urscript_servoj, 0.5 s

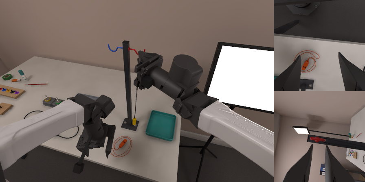R joints 38 4 96 -17 76 -89, 487 29 464, 62 78 11, 8 7 -99, 25. L joints 26 0 111 67 91 27, 268 180 147, 3 1 -100, -2 100 1, 75. Head 5 42. Camera 37 7 713, 74 6 -68, 8 -100 0
servoj([0.6598, 0.0726, 1.6829, -0.2956, 1.3298, -1.5604]) # right
rq_move(169) # right
servoj([0.4531, 0.0074, 1.9296, 1.1772, 1.5905, 0.4678]) # left
rq_move(0) # left
set_head([0.0813, 0.7414])

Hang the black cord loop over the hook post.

servoj([0.6598, 0.0409, 1.6694, -0.1381, 1.3281, -1.5696]) # right
rq_move(111) # right
